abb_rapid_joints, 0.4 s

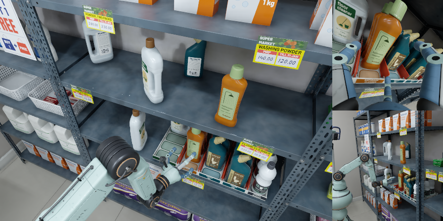R joints 25 49 119 -8 -83 94, 598 -247 137, 96 -29 0, -29 -96 -2, 129, tips 0 -73 147, 62 36 146, -62 36 147. Torso joints 313. Base. Camera -38 -436 1071, 66 30 -69, 41 -91 0
MoveAbsJ [24.6,49.2,118.8,-7.6,-82.8,94.2], vmax, fine, tool0;
g_MoveTo 128.5;
Set_thumb [0.0,-72.6,146.5];
Set_index [62.3,36.1,146.3];
Set_middle [-62.4,36.4,146.6];
Set_torso [313.2];
Set_base [0.0,0.0,0.0];

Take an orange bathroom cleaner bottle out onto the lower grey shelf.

MoveAbsJ [23.6,50.0,113.4,-6.7,-77.9,94.9], vmax, fine, tool0;
g_MoveTo 129.1;
Set_index [62.0,35.8,146.8];
Set_middle [-62.7,35.9,146.8];
Set_base [0.2,0.2,0.0];
